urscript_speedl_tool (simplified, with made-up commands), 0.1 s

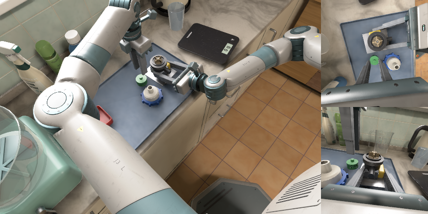R -48 676 564, -72 31 62, 66 0 76, 66. L -127 616 521, 0 100 0, 71 0 -70, 30. Base. Camera 1650, -7 87 49, 100 8 0

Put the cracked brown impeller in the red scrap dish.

right: speedl(in_tool([0.000, 0.000, 0.000, 0.00, 0.00, 0.00]), a=5)
right: rq_move(144)
left: speedl(in_tool([0.163, 0.051, -0.075, 0.04, -0.01, -0.12]), a=5)
left: rq_move(159)
set_base([0.000, 0.000, 0.00])
